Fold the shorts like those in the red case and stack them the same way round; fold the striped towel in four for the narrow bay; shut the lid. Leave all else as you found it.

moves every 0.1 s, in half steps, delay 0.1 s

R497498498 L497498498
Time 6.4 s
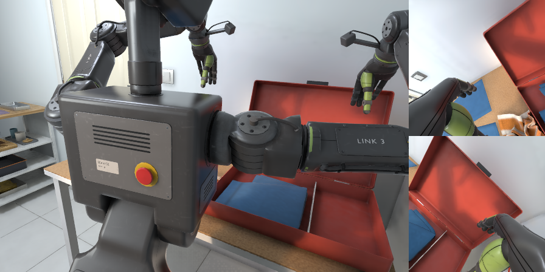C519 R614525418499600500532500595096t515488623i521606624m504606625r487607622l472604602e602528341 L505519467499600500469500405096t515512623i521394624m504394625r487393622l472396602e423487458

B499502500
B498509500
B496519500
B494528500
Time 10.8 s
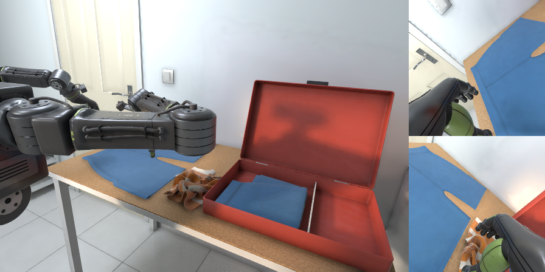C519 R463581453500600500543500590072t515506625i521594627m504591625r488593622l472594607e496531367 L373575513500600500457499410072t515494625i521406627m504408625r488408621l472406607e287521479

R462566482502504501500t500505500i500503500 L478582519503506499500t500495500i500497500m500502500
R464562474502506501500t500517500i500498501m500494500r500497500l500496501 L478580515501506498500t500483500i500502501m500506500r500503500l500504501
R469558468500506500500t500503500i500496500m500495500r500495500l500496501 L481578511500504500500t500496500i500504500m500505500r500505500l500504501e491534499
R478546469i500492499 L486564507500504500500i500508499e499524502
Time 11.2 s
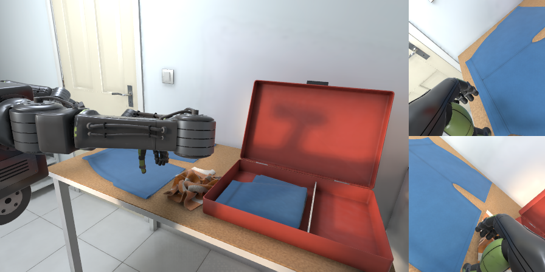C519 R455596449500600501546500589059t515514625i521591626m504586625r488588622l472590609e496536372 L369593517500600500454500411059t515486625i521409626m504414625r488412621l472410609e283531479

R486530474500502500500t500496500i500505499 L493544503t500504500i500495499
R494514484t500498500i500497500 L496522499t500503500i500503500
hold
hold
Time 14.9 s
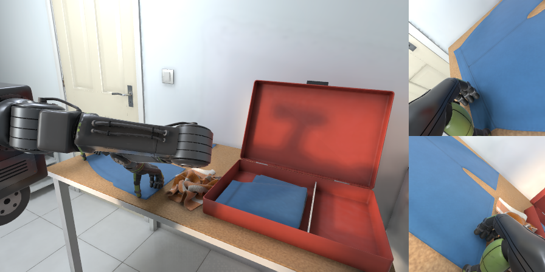C519 R452616445501600501548498588059t515509624i521584626m504584625r488583622l472584609e495544376 L368616517500600502453502412059t515490624i521416625m504416625r488418621l473416609e285543479

R501504503507500497500t502529495i499485498m500493499 L503502499t502471495i500515499m501508499r500504500l500503500
R504506505t503533494i499486498m500491499r500496500l500498500 L502504504t503469493i500515498m501509499r500504500l500503500
R505504508t502524494i500488498m500490499r500492500l500493500 L503502507i500512498m500510499r500507500l500507500e503494502
R502502504t501509498m500492499r500492500l500492500 L502500504t500493498m500508499r500508500l500508500
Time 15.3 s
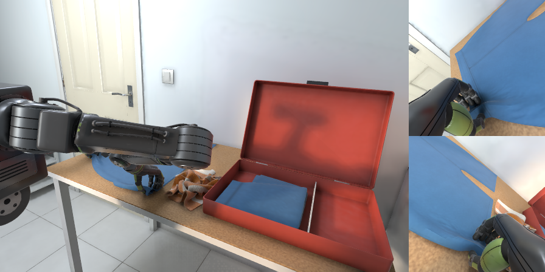C519 R453617446502600505548494588019t517537620i520568624m504576624r488577622l472579609e495544376 L369616518503600505452505412018t517462620i521431624m504425624r488424622l472422609e284545478

R500500500t499497502i500499500m500496500r500496500l500496500 L501500503t499504502i500502500m500503500r500505500l500504500
R500500500t498486505i500505502m500500501r499500500 Lt498514505i500496502m500500501r499500500l500499500
R502500501t498480505i500509502m500502502r500502500l500502500 L499500502t498519505i500492502m500498502r500497500l500497500
R501500503t499486503i500506502m500499501r500499500l501500500 L501500503t499514504i500494502m500500502r500499500l500500499
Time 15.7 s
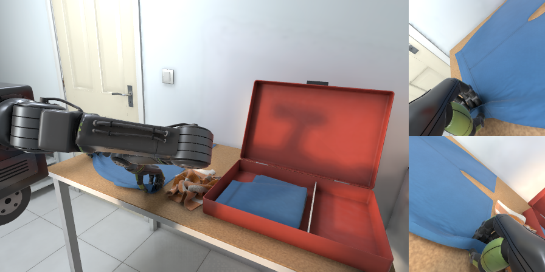C519 R453617447503600505547494588019t516534622i521566624m504571624r487572622l472573609e495544376 L369616519503600505452505412020t516467622i521434624m504429624r487429622l472426609e285544479

R502502504t499489502i500505501m500499501r500499500l500499500 L501502506t500510502i500495501r500501500l500501500
Rt499494502i500499501m500497501r500497500l500497500 L501502506t500505502r500505500l500505500
R502504501t500503500i500497500m500499500r500495500l500495500 L501504503t500494499i500503499m500501499r500507500l500506500
R502504501t501512497i500493498m500498499r500495500l500495500 L501504503t501486497i500507499m500503499r500505500
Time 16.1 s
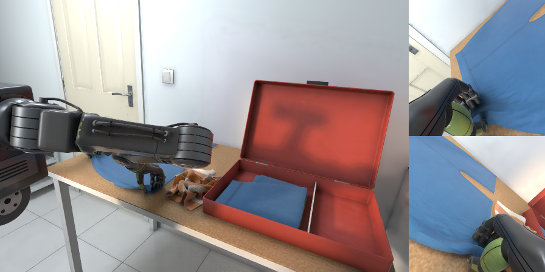C519 R454616448502600505548494588027t515528624i521570626m504569625r488570622l472572609e495544376 L370616520502600504452505412030t515475624i521429625m504430625r488431622l472429609e286544479

Rt501516496i500491498m500497499r500496500l500496500 Lt502482495i500509498m500503499
Rt501511498i500495499 Lt501487496i500506499r500501500l500501500
Rt500502500i500499500m500499500r500498500l500498500 Lt500496500m500502500r500502500l500502500
Rt499496502r500497500l500497500 Lt499504502i500500501m500500501
